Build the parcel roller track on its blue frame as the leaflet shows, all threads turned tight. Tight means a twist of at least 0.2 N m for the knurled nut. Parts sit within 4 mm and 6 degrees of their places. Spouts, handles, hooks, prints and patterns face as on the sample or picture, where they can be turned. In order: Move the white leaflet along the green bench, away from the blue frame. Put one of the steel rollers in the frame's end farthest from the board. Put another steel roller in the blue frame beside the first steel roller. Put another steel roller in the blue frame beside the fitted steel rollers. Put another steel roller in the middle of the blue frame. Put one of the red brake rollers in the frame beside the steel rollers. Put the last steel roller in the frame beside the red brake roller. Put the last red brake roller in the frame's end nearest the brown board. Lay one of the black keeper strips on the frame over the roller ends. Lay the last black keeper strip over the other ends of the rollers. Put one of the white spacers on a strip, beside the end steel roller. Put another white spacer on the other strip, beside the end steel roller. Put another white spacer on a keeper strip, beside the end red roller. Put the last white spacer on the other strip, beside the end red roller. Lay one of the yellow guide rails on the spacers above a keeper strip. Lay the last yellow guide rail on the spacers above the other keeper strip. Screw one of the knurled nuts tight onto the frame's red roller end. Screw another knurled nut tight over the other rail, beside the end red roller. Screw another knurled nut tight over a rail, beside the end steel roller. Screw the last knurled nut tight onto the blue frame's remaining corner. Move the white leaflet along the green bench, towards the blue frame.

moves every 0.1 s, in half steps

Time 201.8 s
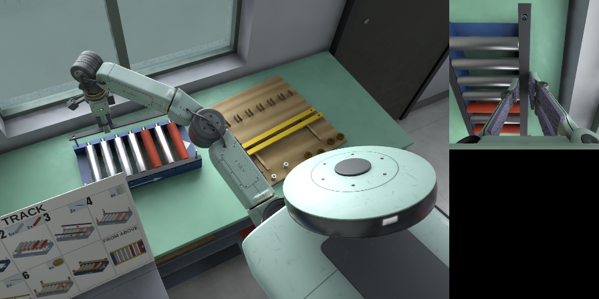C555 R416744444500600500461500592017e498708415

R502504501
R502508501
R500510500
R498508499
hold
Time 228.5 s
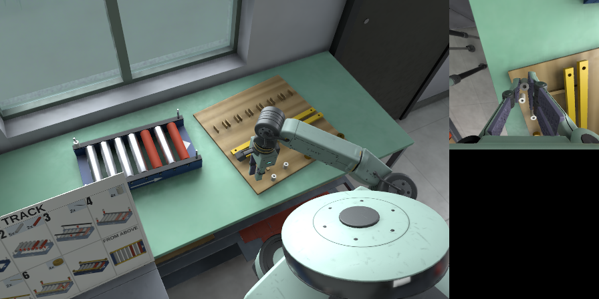C555 R539754409499600500467500594014e620711371

R440418493e449450540
R409440489e431466567
R389464485e416480582
R379484485e405494589
R379496485e402488576
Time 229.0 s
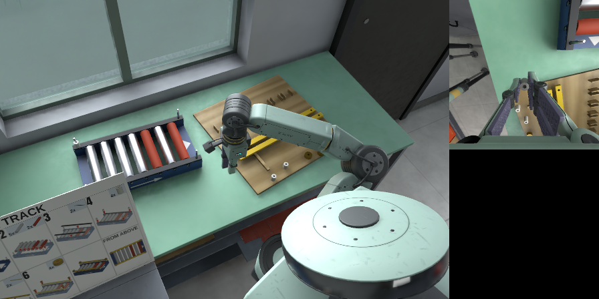C555 R514740405500600500467500594014e602703387

R379500485
R379500485
R379502485e388496556
R379502485e384506552
R379502485e382502540
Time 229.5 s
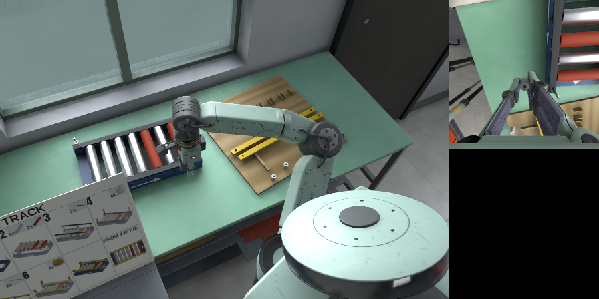C555 R483740401500600500467501594014e574700401

R381500485e380512535
R379500485e376514527
R381504485
R382502486502500501500
R381500485
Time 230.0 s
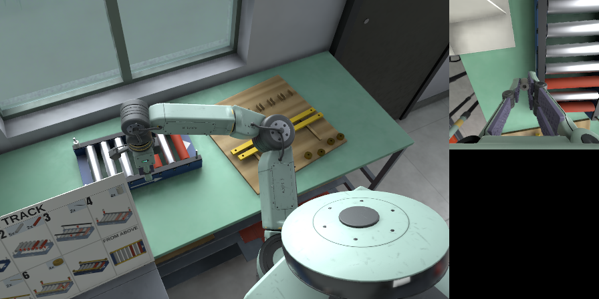C555 R452740397501600500467501594014e543700406

R378502486
R382502488
R384502487
R392502488
R409502491
